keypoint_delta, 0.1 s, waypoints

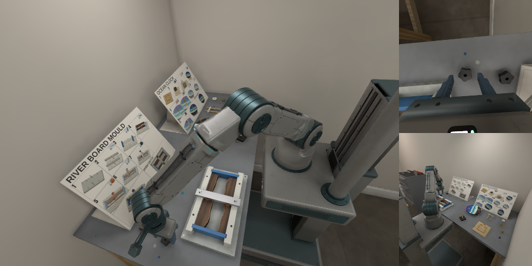R -181 663 224, 0 100 -1, -95 0 32, 56. Base. Camera 704, -6 66 75, 100 9 0

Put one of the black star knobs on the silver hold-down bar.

R501516502498500496498499496 B500500500
